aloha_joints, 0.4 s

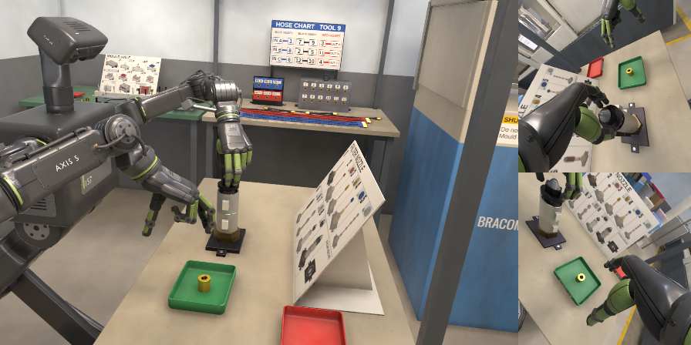R joints 111 76 -85 134 88 -75 39, 375 -230 176, 0 0 -100, 92 38 0, 96, tips 15 -12 123, 24 105 124, 6 106 125, -10 40 66, -21 39 59. L joints 111 40 -92 110 105 -59 7, 428 39 188, 0 1 -100, -43 90 0, 48, tips 15 -15 124, 24 -78 125, 6 -78 125, -10 -40 66, -21 -39 59. Torso joints 350. Base. Camera 581 -942 572, -7 94 -35, 99 10 6
[1.943, 0.695, -1.610, 1.912, 1.829, -1.024, 0.120, 0.50, 0.015, -0.015, 0.124, 0.024, -0.078, 0.125, 0.006, -0.078, 0.125, -0.010, -0.040, 0.066, -0.021, -0.039, 0.059, 1.935, 1.321, -1.492, 2.344, 1.538, -1.305, 0.684, 1.00, 0.015, -0.012, 0.123, 0.024, 0.105, 0.124, 0.006, 0.106, 0.125, -0.010, 0.040, 0.066, -0.021, 0.039, 0.059, 0.350, 0.000, 0.000, 0.000]

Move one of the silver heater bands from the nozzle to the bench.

[1.678, 0.520, -1.320, 1.535, 2.159, -1.470, -0.882, 0.50, 0.015, -0.015, 0.124, 0.024, -0.078, 0.125, 0.006, -0.079, 0.125, -0.010, -0.041, 0.066, -0.021, -0.039, 0.059, 1.936, 1.322, -1.491, 2.345, 1.539, -1.305, 0.684, 1.00, 0.015, -0.012, 0.123, 0.024, 0.105, 0.124, 0.005, 0.106, 0.125, -0.010, 0.040, 0.066, -0.021, 0.039, 0.059, 0.350, 0.000, 0.000, 0.000]
